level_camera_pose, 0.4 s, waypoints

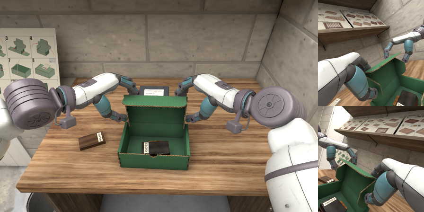R 75 392 457, -46 82 33, -36 -51 78, 47, tips 22 24 154, 30 91 154, 6 91 154. L -94 393 462, 49 83 27, -44 51 -74, 49, tips 21 -22 153, 30 -92 154, 6 -91 155. Base. Camera 1379, -1 65 76, 100 1 0
R519598364454582533464449578047t500500500i500500500m500500500 L476598366549583527456551426049t500500500i500500500m500500500 B500500500

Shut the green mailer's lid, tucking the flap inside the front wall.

R518601362448579534464444575047t501501499i500501500 L476601363554579528455555430047t500498500i500500501
